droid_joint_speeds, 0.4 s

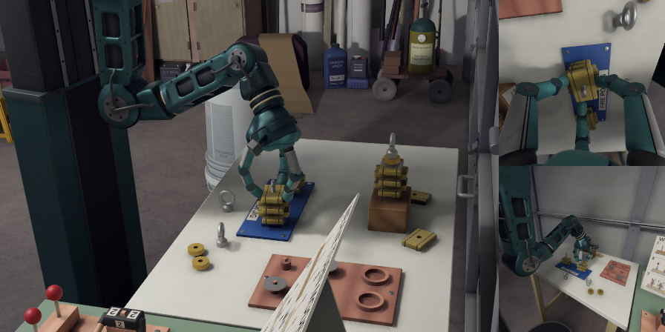R joints -14 -11 128 -23 -83 -148, 355 26 78, 0 0 -100, -93 38 0, 48, tips 0 -32 153, 28 16 152, -28 16 152. Torso joints 729. Base. Camera 904 -974 647, -47 78 -42, 87 50 -5

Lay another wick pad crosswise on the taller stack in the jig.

[0.00, 0.00, 0.00, 0.00, 0.00, 0.00, 0.66, 0.000, -0.004, 0.000, 0.009, 0.005, 0.002, -0.007, 0.004, 0.001, 0.000, 0.000, 0.000, 0.000]
